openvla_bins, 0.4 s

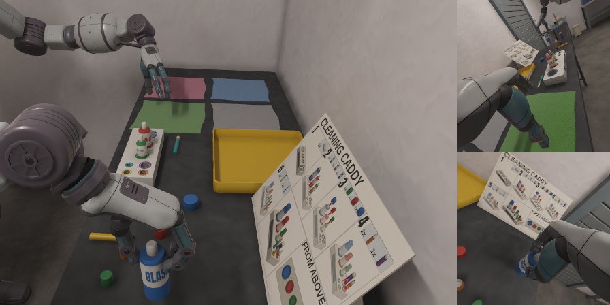R -122 166 568, -4 84 55, 100 2 4, 36, tips 22 28 153, 30 84 155, 6 83 154. L -265 -220 1271, 9 94 34, -52 -25 82, 119, tips 21 14 152, 30 -130 154, 6 -130 154. Base. Camera 611, 6 -84 -54

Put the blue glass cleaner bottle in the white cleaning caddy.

126 93 176 128 128 128 44 128 128 128 128 128 128 128 128 128 128 128 128 128 128 128 255 128 128 128 128 128 128 128 128 128 128 128 128
